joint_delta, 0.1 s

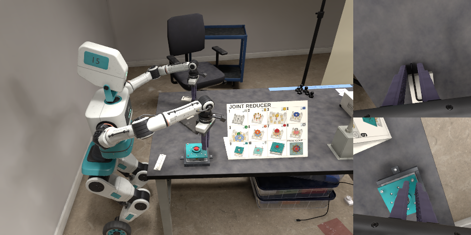R joints 125 28 -121 55 122 -98 52, 569 -287 121, 0 1 -100, -53 -85 0, 14. L joints 97 45 -82 63 89 -104 -1, 563 378 21, 0 0 -100, -32 -95 0, 24. Torso joints 210. Base. Camera 451 -1253 990, -2 82 -57, 100 -2 -6

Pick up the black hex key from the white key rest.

L499501500500500501499476 B500500500
